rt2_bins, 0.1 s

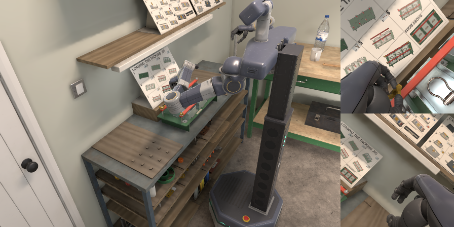R 330 -429 398, 47 12 -88, 85 23 48, 30, tips 15 24 125, 24 69 125, 6 69 125, -10 40 66, -21 40 59. L 511 54 187, 0 0 -100, -98 21 0, 5, tips 18 -33 107, 18 -59 109, 6 -45 63, -10 -43 56, -22 -42 51. Base. Camera -339 1265 1038, 50 -65 -57, -82 -57 -7

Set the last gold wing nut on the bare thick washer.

0 128 128 128 128 128 128 175 128 128 128 128 128 128 128 128 128 128 128 128 128 128 128 130 109 129 128 128 122 255 128 128 128 128 128 128 128 128 128 128 128 128 128 128 128 128 128 128
